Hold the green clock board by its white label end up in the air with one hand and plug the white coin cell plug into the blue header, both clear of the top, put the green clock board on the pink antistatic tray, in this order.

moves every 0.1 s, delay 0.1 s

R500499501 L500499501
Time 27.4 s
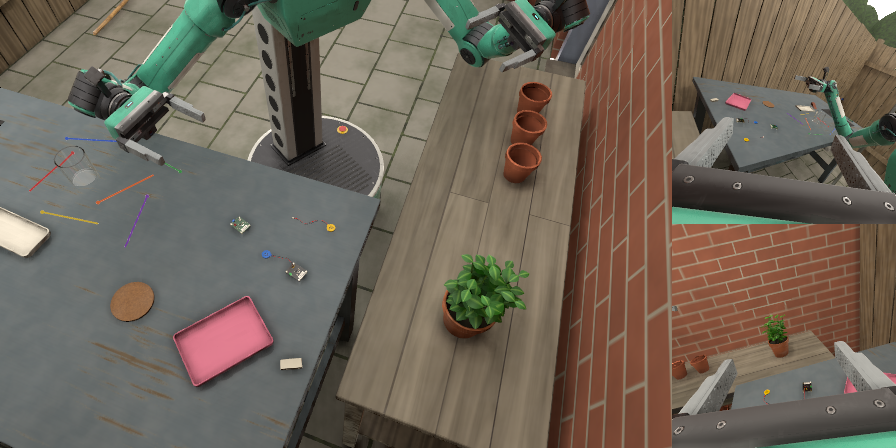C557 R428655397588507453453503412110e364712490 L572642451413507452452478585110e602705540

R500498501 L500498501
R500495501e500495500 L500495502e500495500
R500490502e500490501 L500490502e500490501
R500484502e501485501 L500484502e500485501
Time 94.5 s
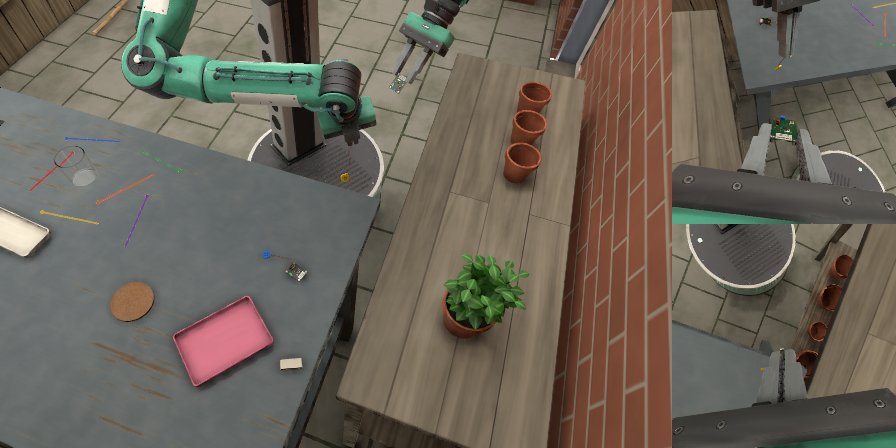C557 R508690431513594531597481517003e410645434 L535673463451571449427500569029e587671573

R511497514506518502500
R511497514506518502500
R511497515505518502500
R511496515505518502500
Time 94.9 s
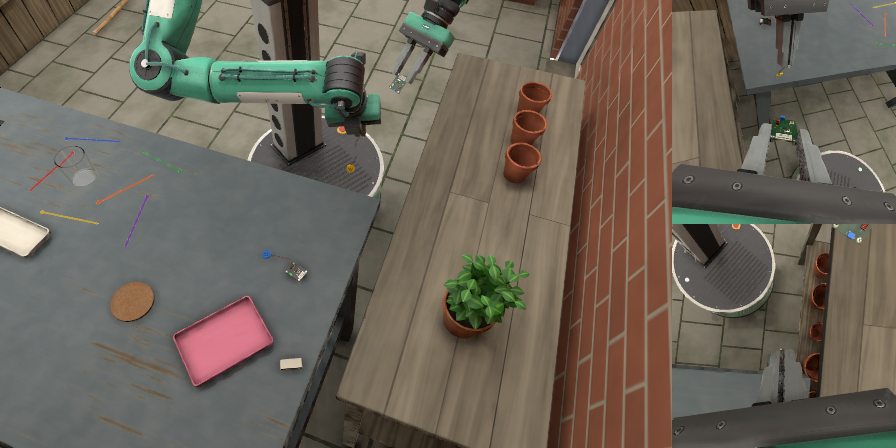C557 R512688437518592535598484490003e411648436 L535673463451571449427500569029e587671573

R511496514506518502500
R510497513506518502500
R510497514506518502500
R511496514506518502500
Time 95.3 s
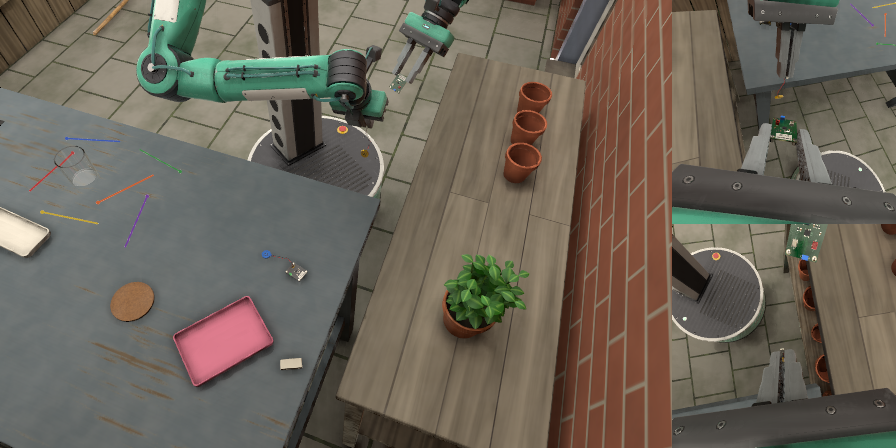C557 R517687442525590537592490463003e413652439 L535673463451571449427500569029e587671573

R512497514506517502500
R512497514505517502500
R513493516505515502500
R514490517504512501500
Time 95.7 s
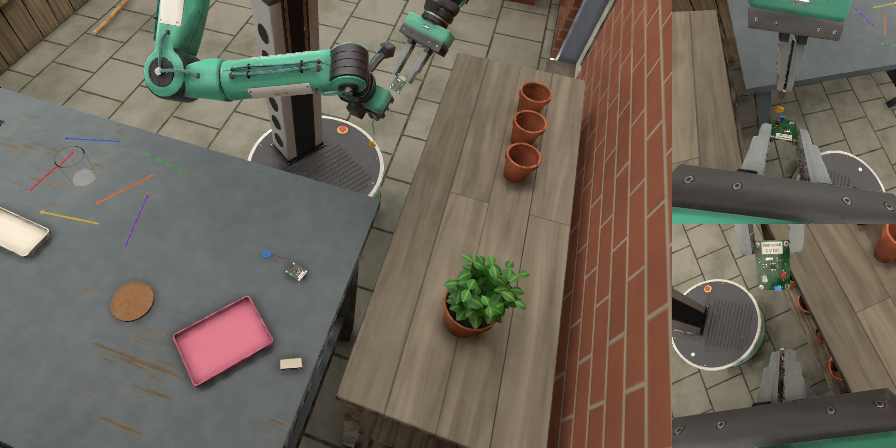C557 R521686448531588537580496441003e415656442 L535673463451571449427500569029e587671573

R514488516502507501500
R513488514
R509490510
R505494507
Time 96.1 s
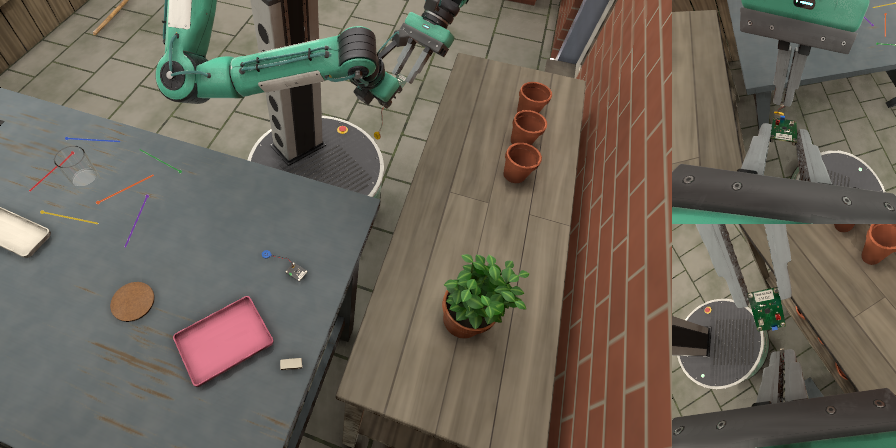C557 R527682454534587536573500431003e420658444 L535673463451571449427500569029e587671573

hold
R500499502
hold
hold
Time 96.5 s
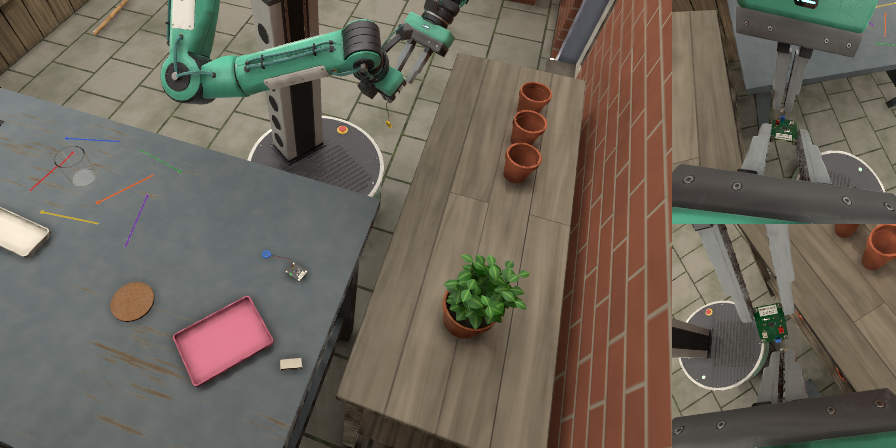C557 R528680456534587536573500432003e421659444 L535673463451571449427500569029e587671573

hold
hold
hold
hold
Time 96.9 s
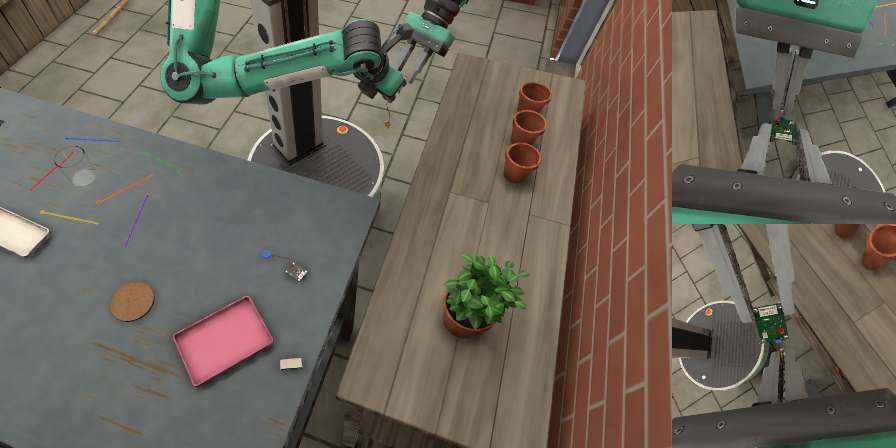C557 R529680456534587536573500432003e421659444 L535673463451571449427500569029e587671573

hold
hold
hold
hold
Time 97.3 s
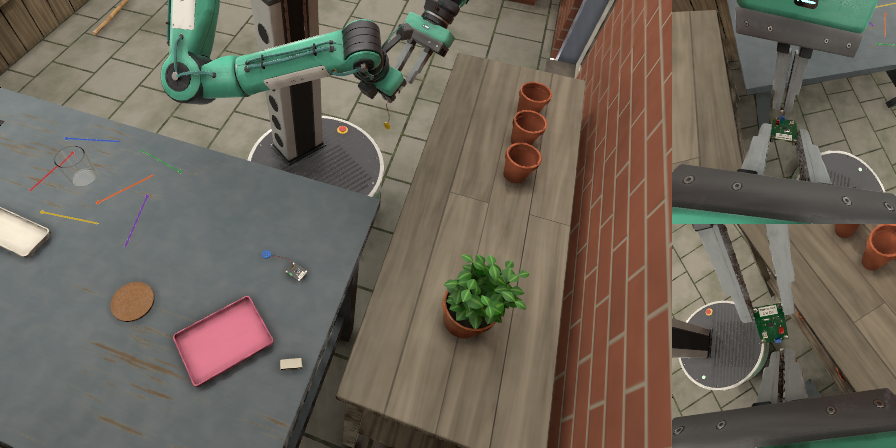C557 R529680456534587536573500432003e421659444 L535673463451571449427500569029e587671573

hold
hold
hold
hold
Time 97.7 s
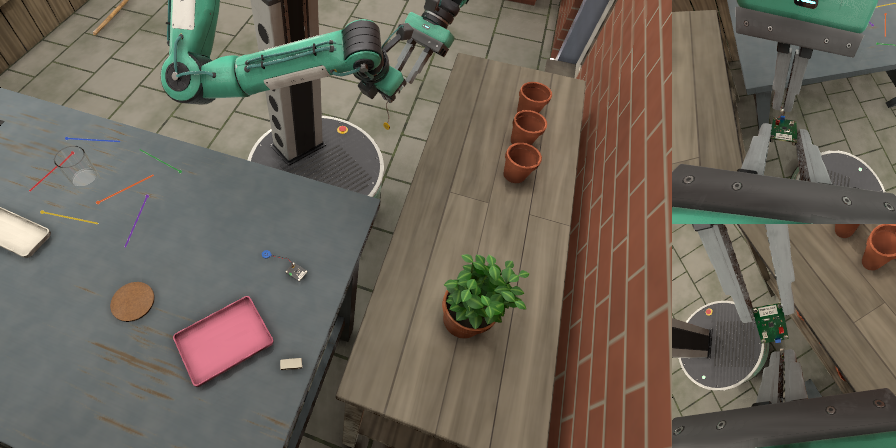C557 R528680456534587536573500432003e421659444 L535673463451571449427500569029e587671573

hold
hold
hold
hold
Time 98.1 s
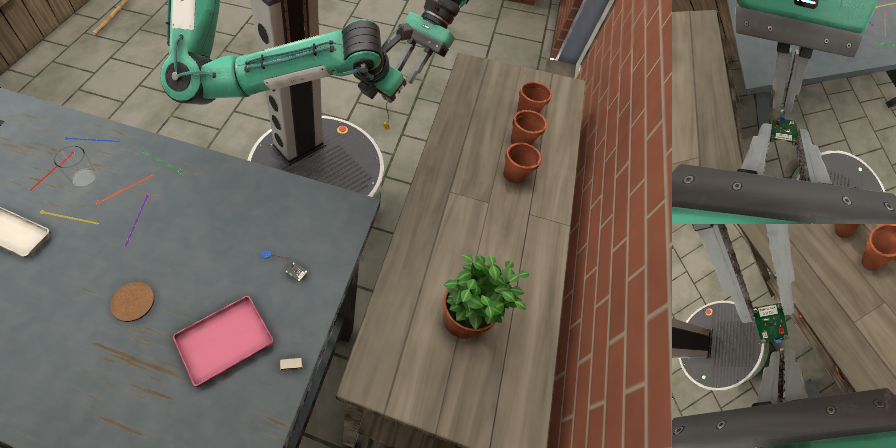C557 R528680456534587536573500432003e421659444 L535673463451571449427500569029e587671573

hold
R500500502
R501500504
R502499505
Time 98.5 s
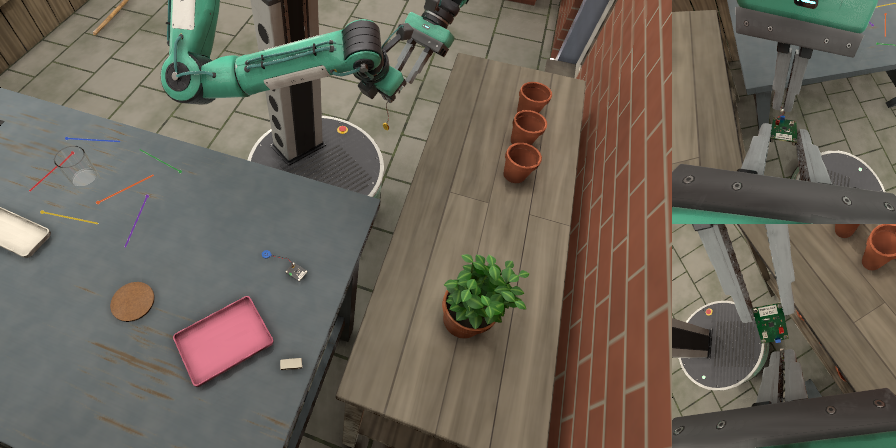C557 R529680456534587536573500432003e421659444 L535673463451571449427500569029e587671573

R501499505
hold
R500500502
hold
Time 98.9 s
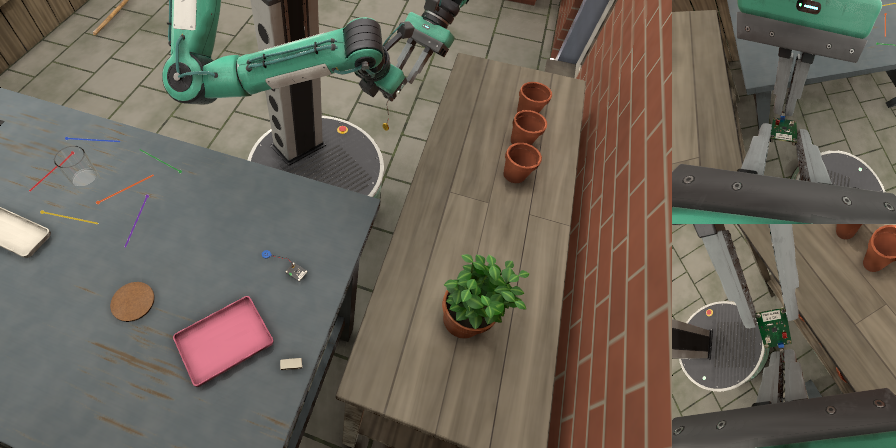C557 R529680457534587536573500432003e422659444 L535673463451571449427500569029e587671573

hold
hold
hold
hold
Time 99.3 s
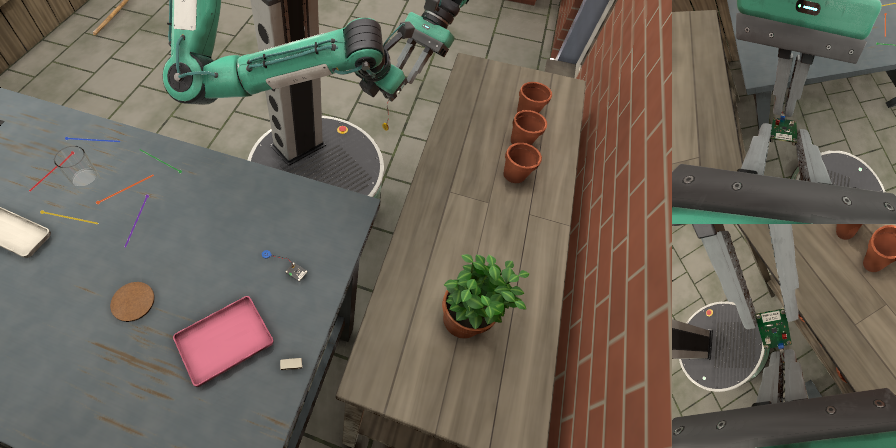C557 R529680457534587536573500432003e422659444 L535673463451571449427500569029e587671573

hold
hold
L499499500
hold
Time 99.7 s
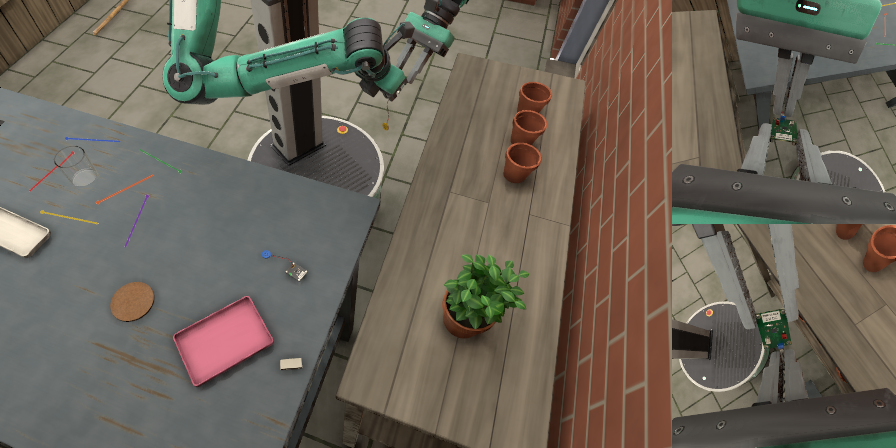C557 R529680457534587536573500432003e422659444 L535673463451571449427500569029e587671573

hold
L499499501
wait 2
L500500501
L501500501
hold
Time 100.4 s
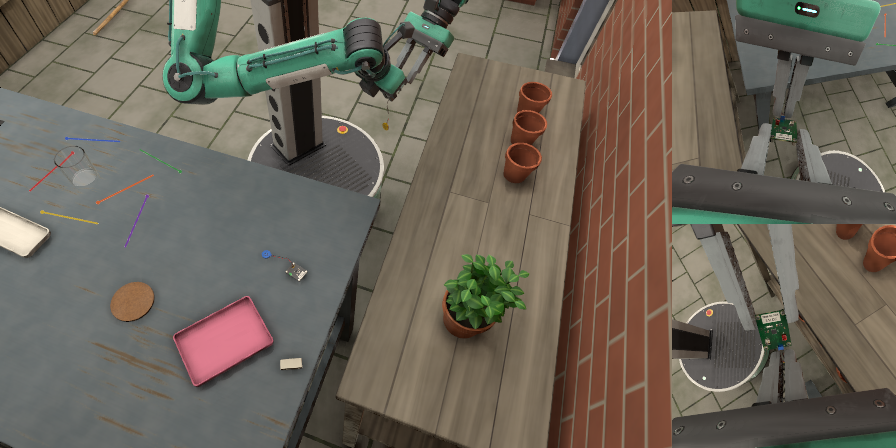C557 R529680457534587536573500432003e422659444 L534673463451571449427500569029e586671573

hold
hold
R500499502
R501498502501500499500
R502498503
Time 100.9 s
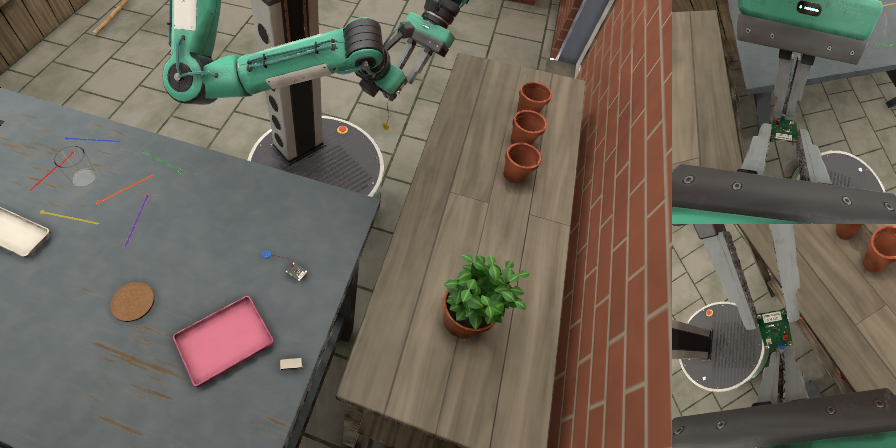C557 R529680457534587536573500432003e422659444 L535673463451571449427500569029e587671573

R501498503501500499500
R501498502501500499500
R500499502
hold
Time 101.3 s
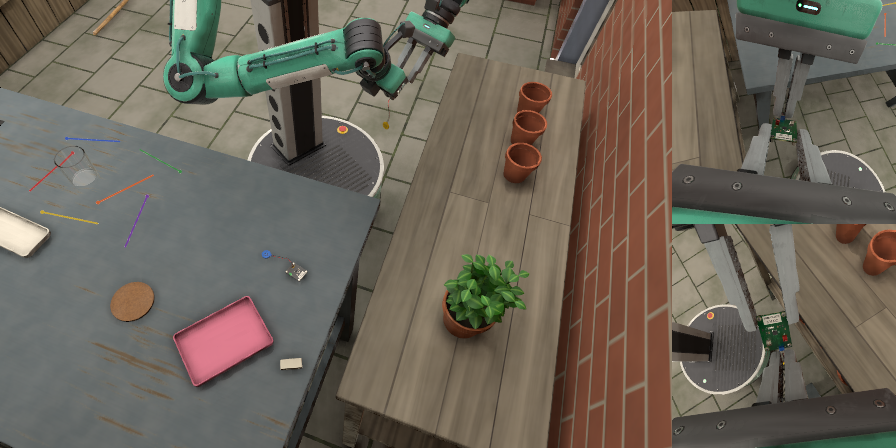C557 R530680458535586537573500432003e422660444 L535673463451571449427500569029e587671573

hold
hold
R501498502
R502497503
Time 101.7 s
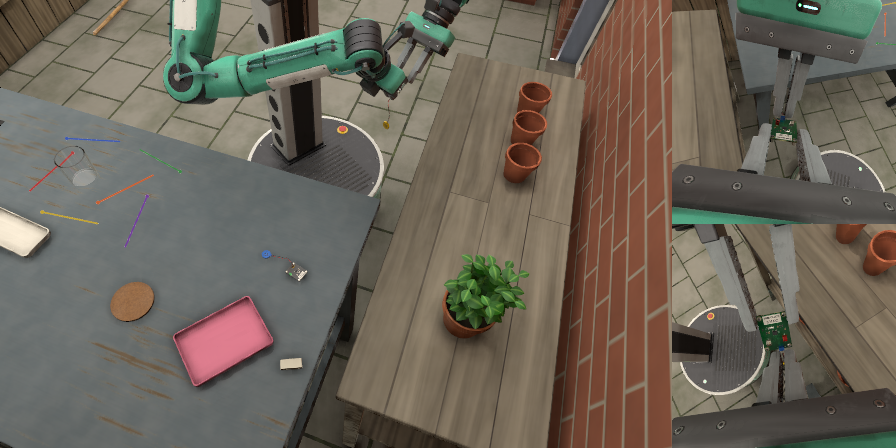C557 R530680458535586537573500431003e422660444 L535673463451571449427500569029e587671573

R503496505
R503496506
R504495506 L498501500
R504494507
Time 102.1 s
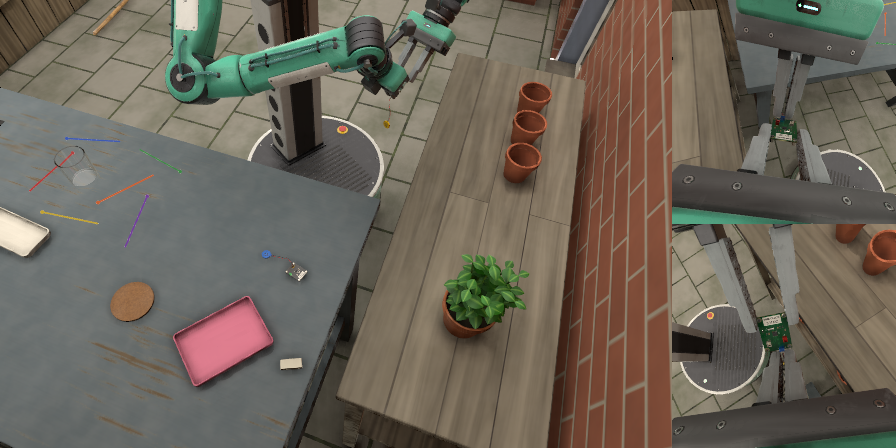C557 R530679458534587537573500431003e423660444 L535672463451571449427500569029e587670573

R505494508
R505493508
hold
hold
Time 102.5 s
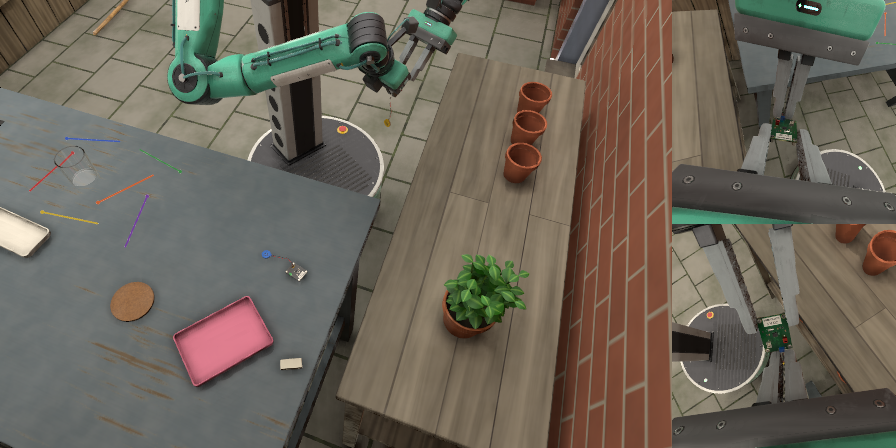C557 R531678459534587536572500431003e424660444 L536672464451571449427500569029e588670574

R504495507
hold
hold
R505494507503499496500
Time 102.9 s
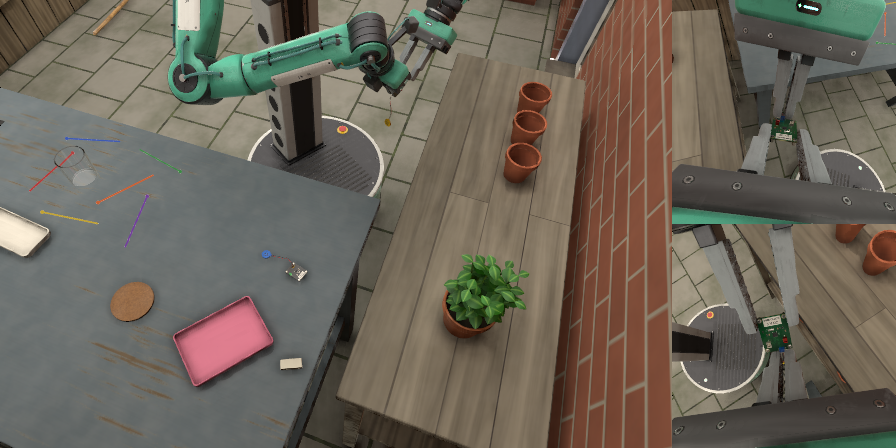C557 R531678459534587536572501431003e425660444 L536672464451571449427500569029e588670574

R505494508505499494500
R505494508506499494500
R504495508506500494500
R505495507503500497500
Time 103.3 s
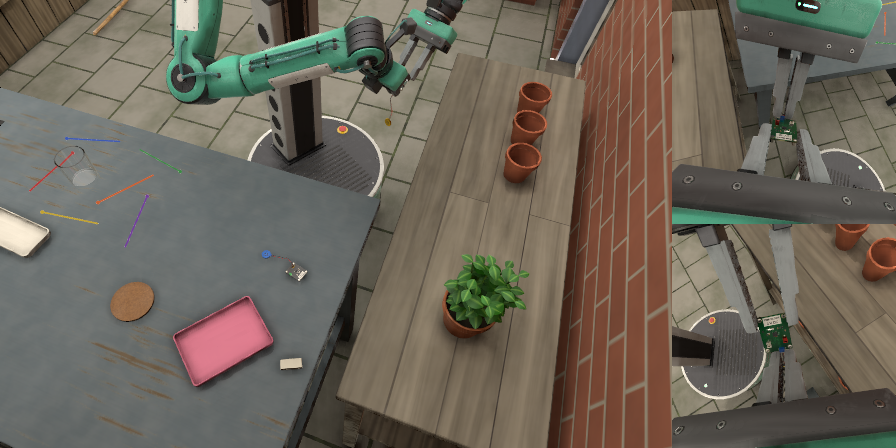C557 R531678459537584539573501431003e423660445 L536672464452571449427500569029e588670574

R504494507499499500500
R504494507497499502500
R504494507498499501500
R504495508501499499500
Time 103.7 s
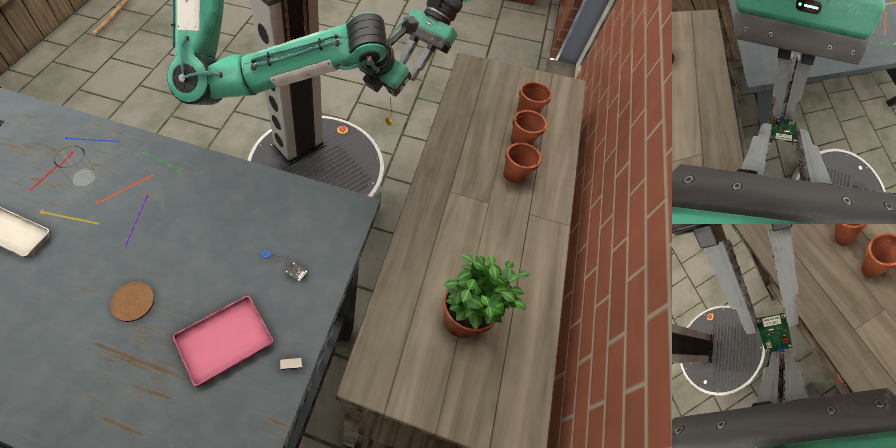C557 R531678459534587536572500431003e424660444 L536672464452571449427500569029e588670574

R504495508503499496500
hold
hold
hold
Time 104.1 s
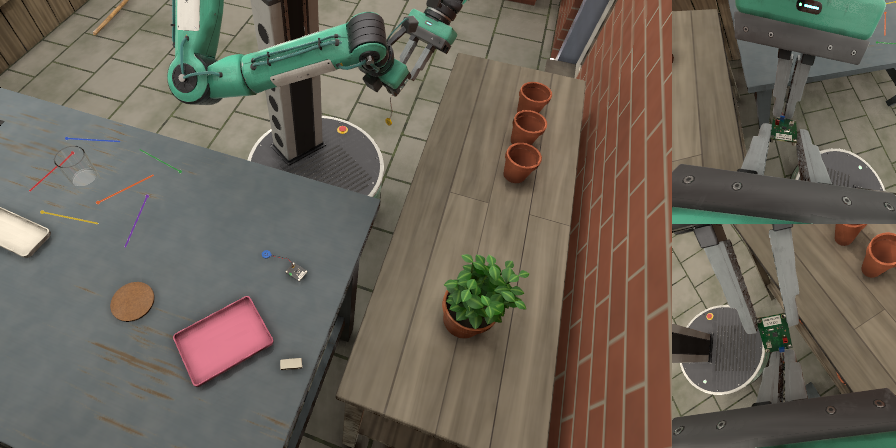C557 R531678459535587536572500431003e424660444 L536672464452571449427500569029e588670574

R503497506504499496500
R501498504505499495500
R499500502
R499500501
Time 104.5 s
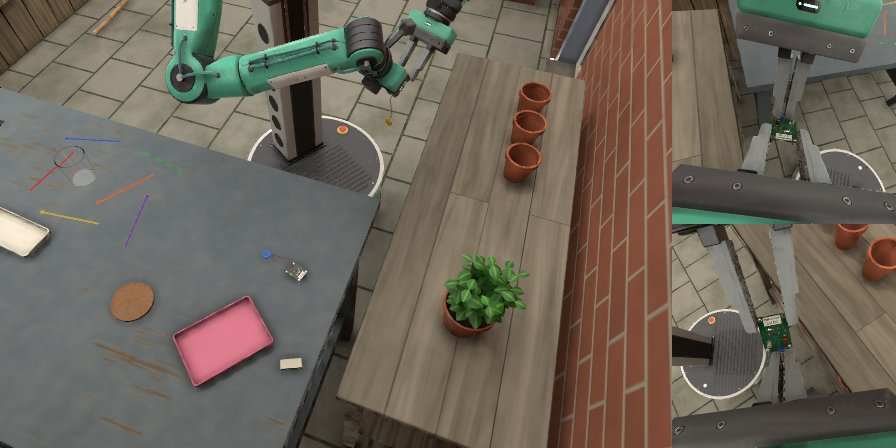C557 R531679459537584539573500431003e423660445 L536672464451571449427500569029e588670573

R499500501502500498500
R499500502
hold
R500499502
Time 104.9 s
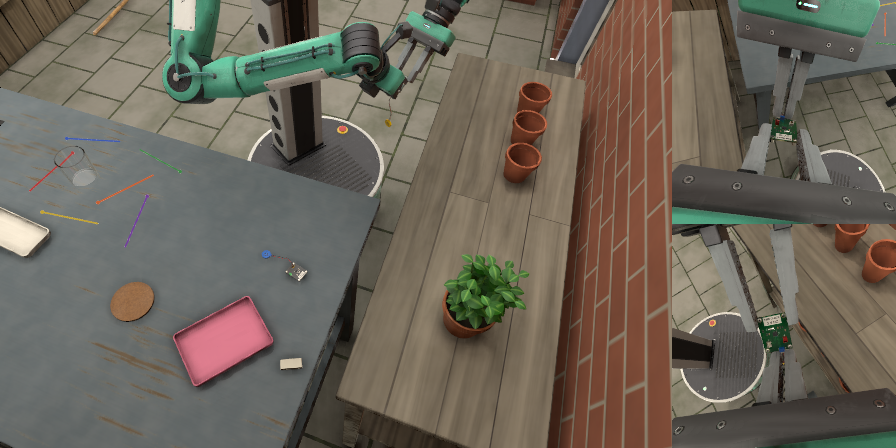C557 R530679458538583540573500431003e421660446 L535673463451571449428500569029e587671573

hold
hold
hold
R501497503499500501500
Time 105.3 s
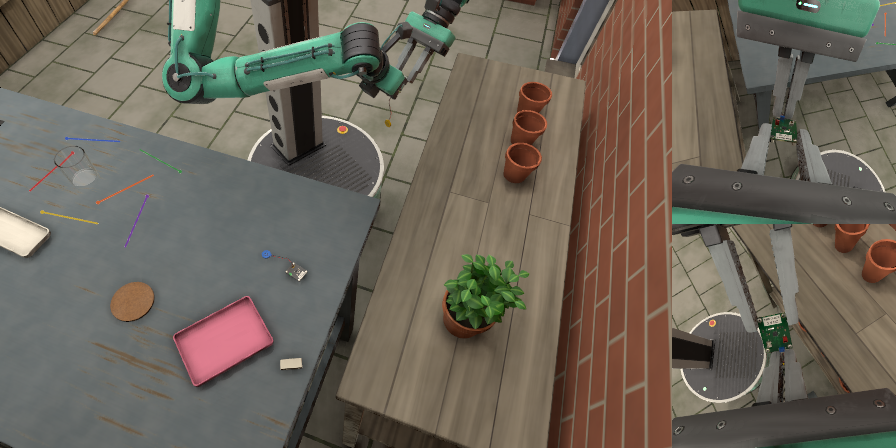C557 R530679458538583541573500431003e421660446 L535673463451571449427500569029e587671573

R502496504498500501500
R504495506500499500500
R504495507502499498500
R504495507503500497500
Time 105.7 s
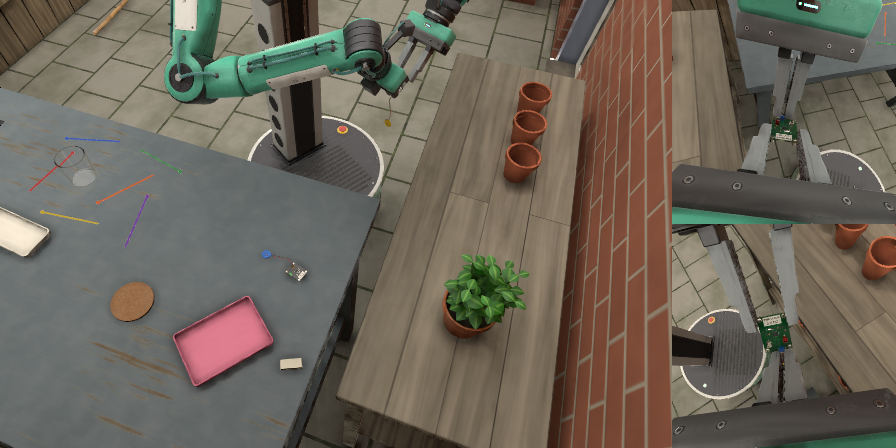C557 R531679459536585539573500431003e422660445 L536672464451571449427500569029e587670573

R505494507504500496500
R506494508504499495500
R506493509505499495500
R506494509506499494500
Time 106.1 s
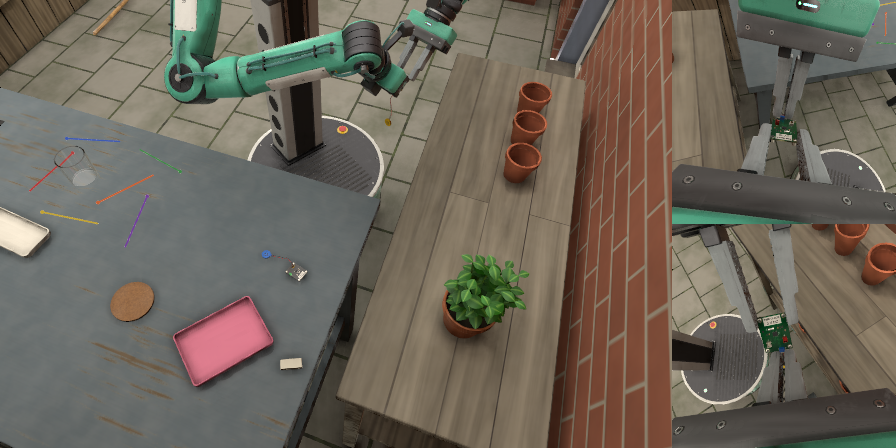C557 R531678459539582541573500431003e422661446 L536672464452571449427500569029e588670574

R505495508507499493500
R505495508507500492500
R505495508507500492500e494503506
R504495508506499493500e496502505
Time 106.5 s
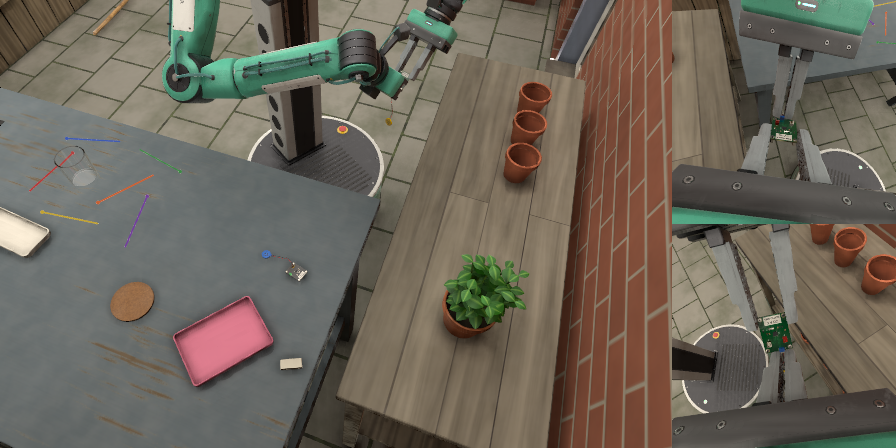C557 R532678459544577546572501431003e420662448 L536672464452571449427500569029e588670573

R504495508505499495500
R505495508502499498500
R505494508499499500500
R504494507498499501500
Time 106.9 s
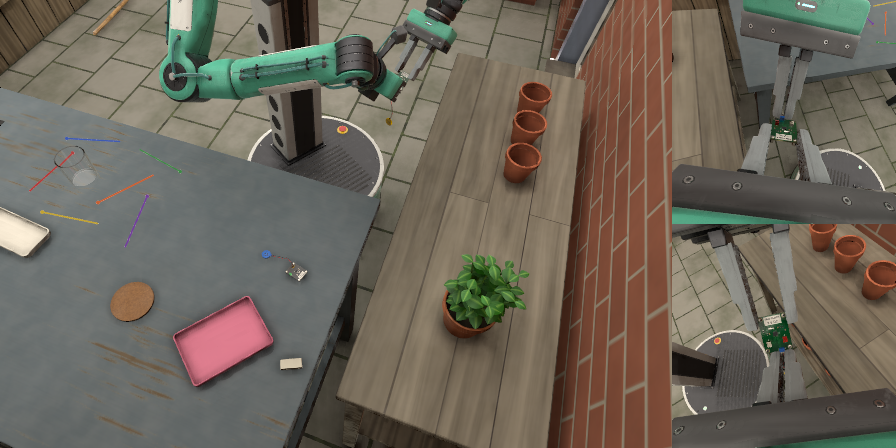C557 R532679459545575548573501431003e419662448 L536672464452571449427500569029e588670574

R504494507498500502500
R504494508498499501500
R504494508499499500500
hold
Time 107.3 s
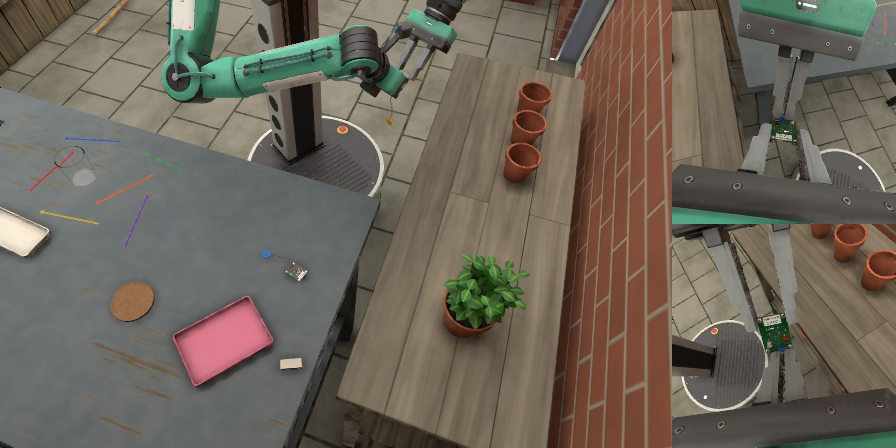C557 R532678459541580543572500431003e421661446 L536672464452571449427500569029e588670574

hold
hold
R503496506503499497500
R501498504504499496500
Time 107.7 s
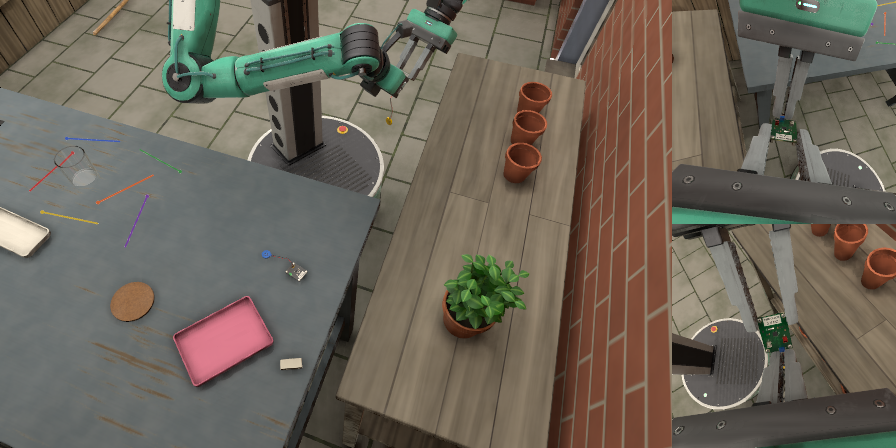C557 R531678459540581543572500431003e421660446 L536672464451571449427500569029e588670574

R499500502
R498500501
R499500501
R499500501
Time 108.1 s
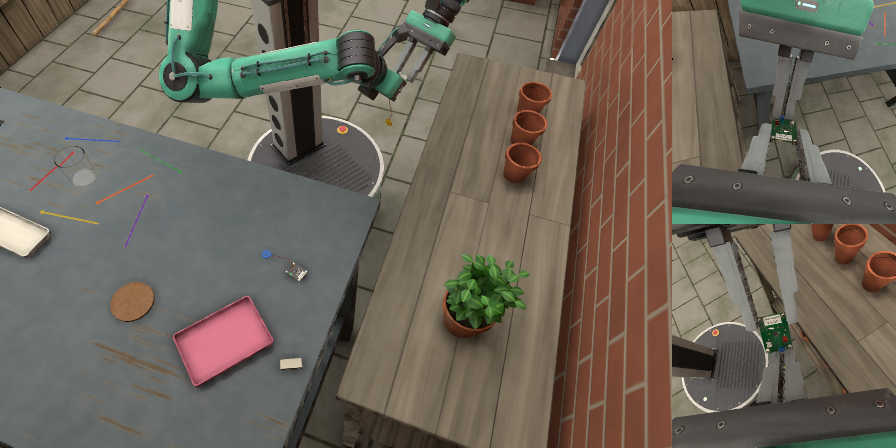C557 R531679459542578545573500431003e419661447 L535673463451571449427500569029e587670573

hold
R500499502
hold
hold
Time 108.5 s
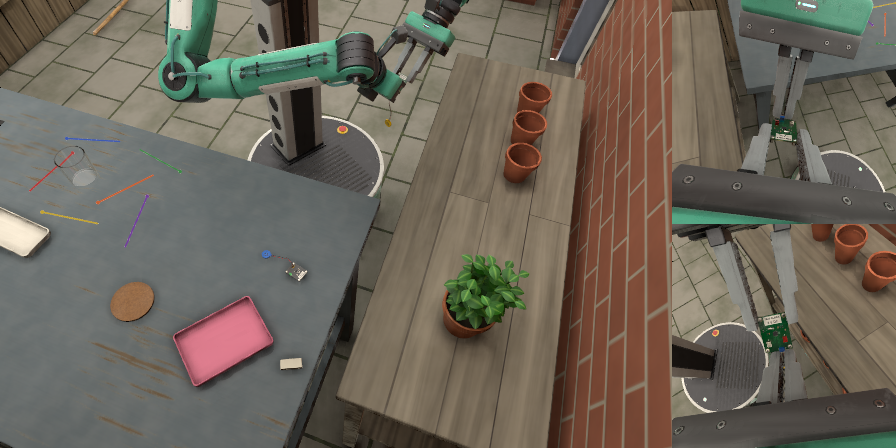C557 R530679458542578546573501431003e419661447 L535673463451571449427500569029e587670573

R500499502
R499500501
hold
R498500500
hold
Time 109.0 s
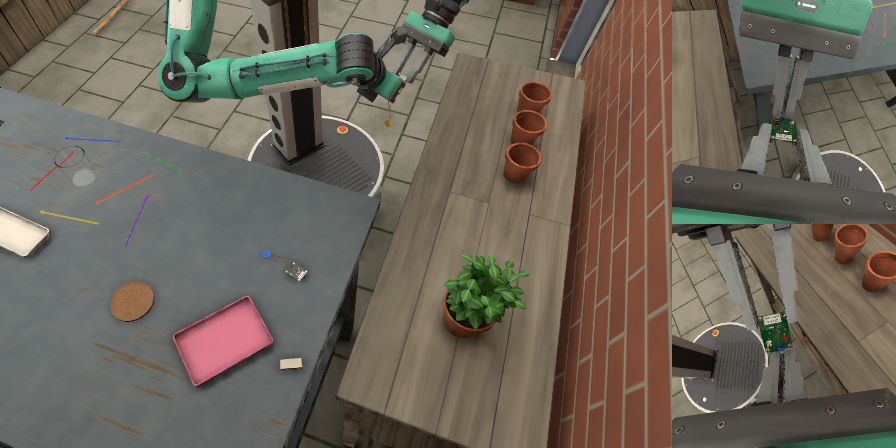C557 R530680458543578546573500432003e418661447 L535673463451571449427500569029e587670573

R499501500
hold
R499500501
hold
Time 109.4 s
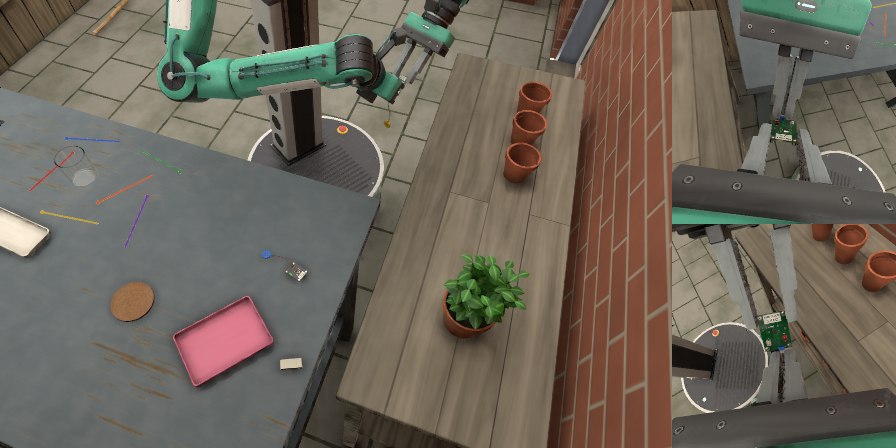C557 R530680458543578546573500432003e418661447 L535673463451571449427500569029e587670573

hold
hold
hold
R499500500
R498501499
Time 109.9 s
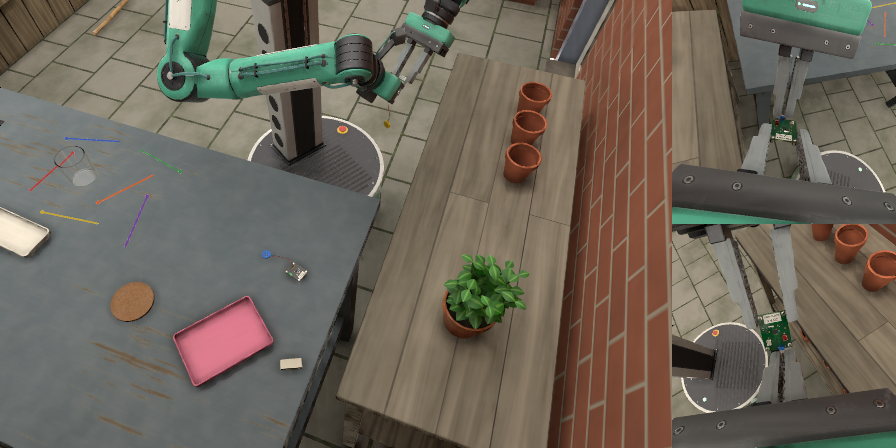C557 R530680458543578546573500432003e418661447 L535673463451571449427500569029e587670573

R497502499
R497502499
hold
hold
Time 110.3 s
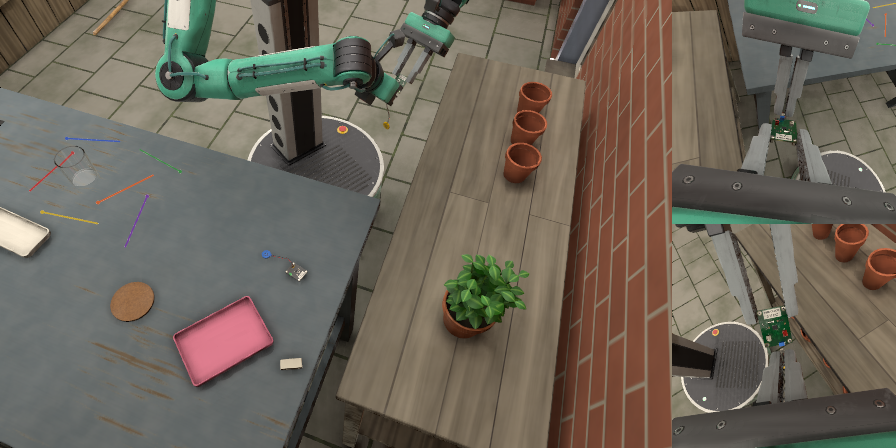C557 R529681457543578546573500432003e417661447 L535673463451571449427500569029e587670573

R500499501
hold
hold
hold
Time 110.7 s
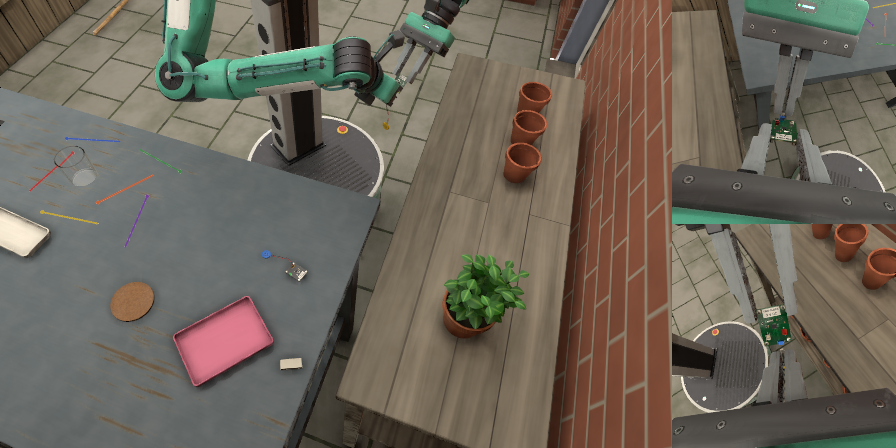C557 R529681457543578546573500432003e417661447 L535673463451571449427500569029e587670573

R500499501498500501500
R501498502497500502500
R501498502497500502500
R501498502498500502500
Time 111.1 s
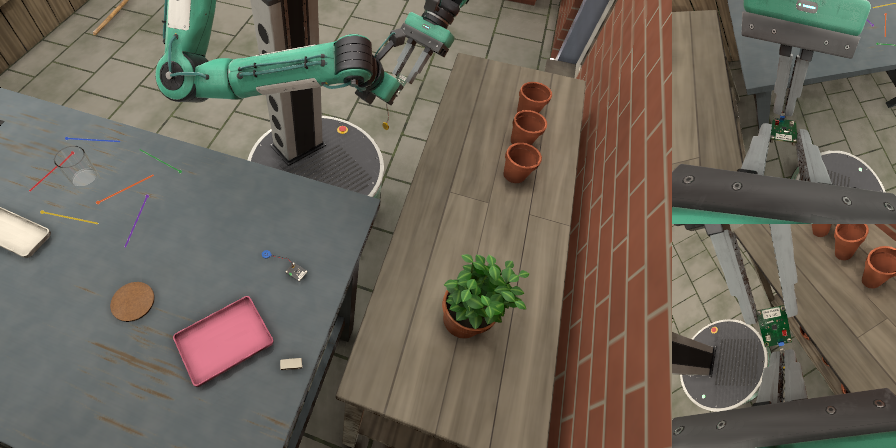C557 R529681457542579544573500432003e418660447 L535673463451571449427500569029e587670573

hold
hold
hold
R500499501
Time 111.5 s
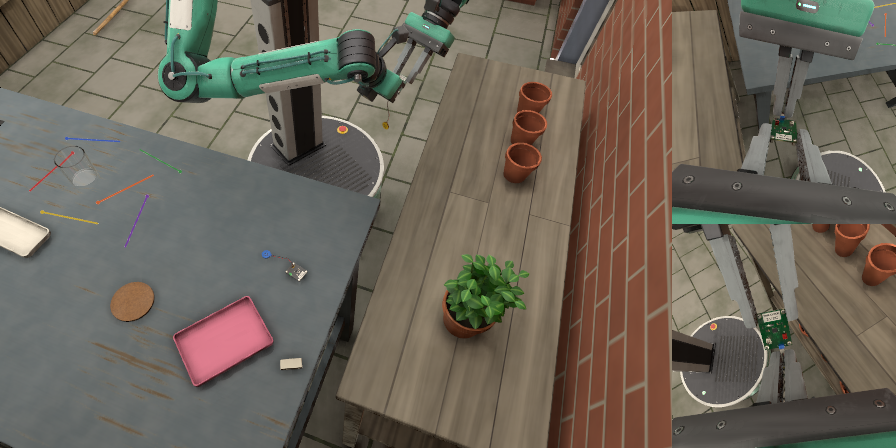C557 R530680458540581543573500432003e419660446 L535673463451571449427500569029e587670573

R500498502
R501498502501500499500
R501498502
hold
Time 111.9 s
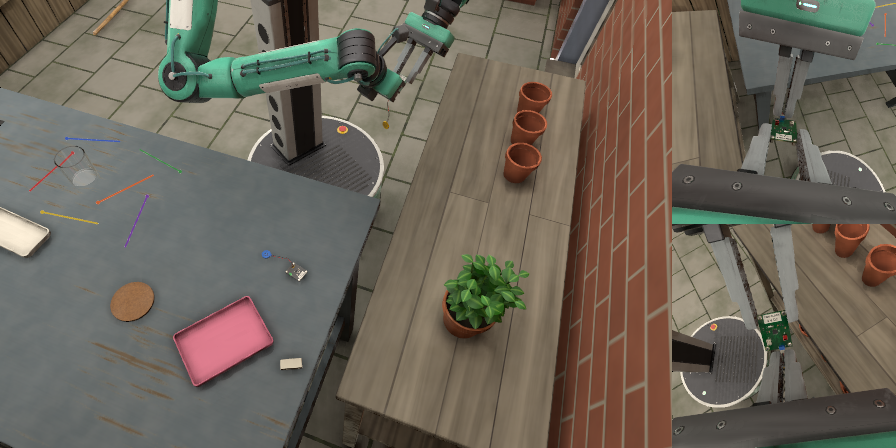C557 R530680458541580543573500432003e419660446 L535673463451571449427500569029e587670573

hold
hold
R500499502
R501498503
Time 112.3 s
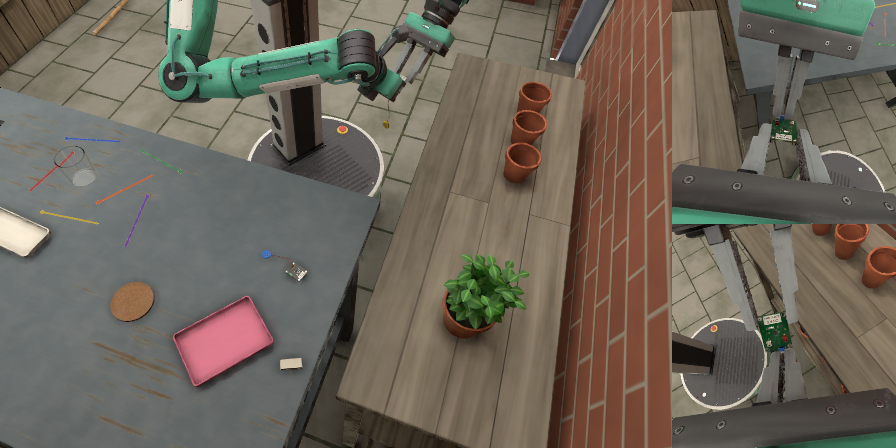C557 R530680458541580544573500432003e419660446 L535673463451571449427500569029e587670573

R502497504
R503496505
R504495506
R505494507
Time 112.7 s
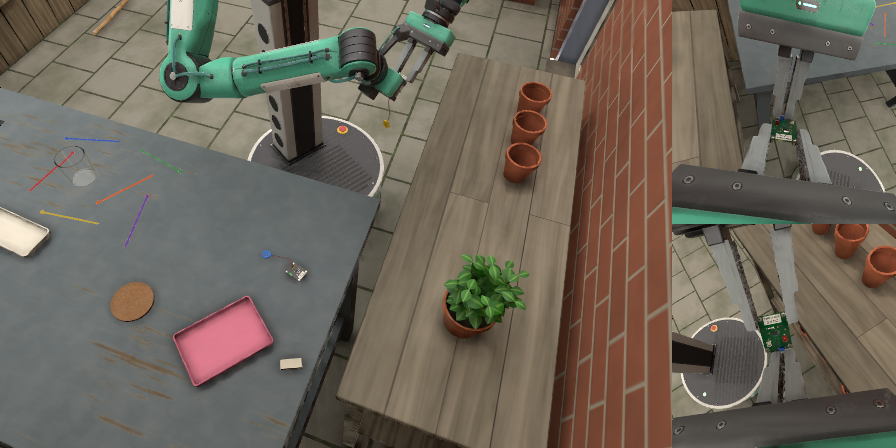C557 R530679458540581543573500431003e420660446 L535673463451571449427500569029e587670573

R506493508
R507492509
R507492510
R507492511
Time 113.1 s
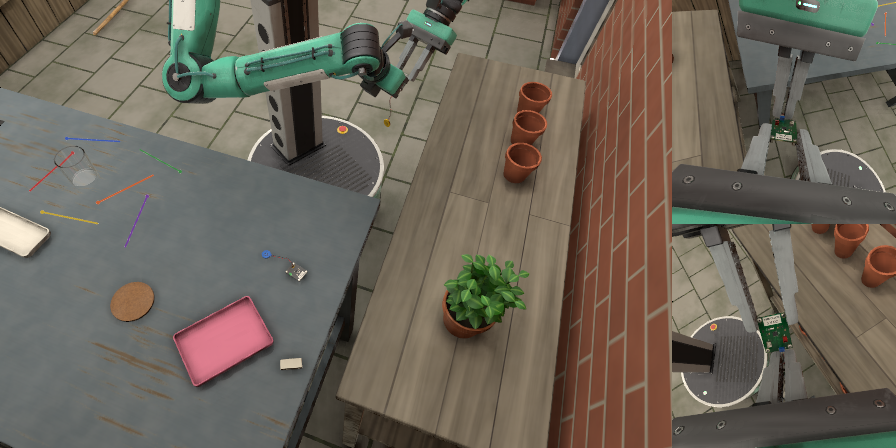C557 R531678459539582542573500431004e421660446 L536672464452571449427500569029e587670574

hold
R506493509
hold
hold
